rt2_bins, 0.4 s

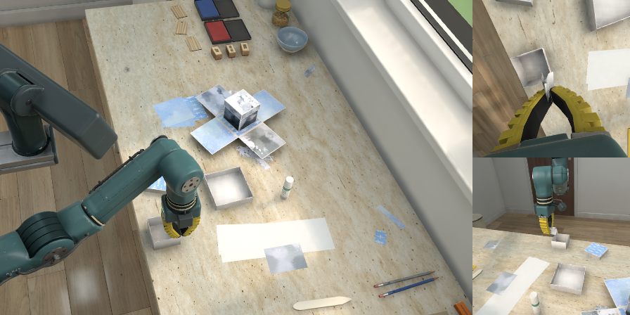R 448 79 85, 1 -1 -100, 100 -2 1, 1. Camera 272 -518 1168, 27 56 -78, 95 -30 11

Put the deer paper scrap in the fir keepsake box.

0 107 143 126 128 128 128 244
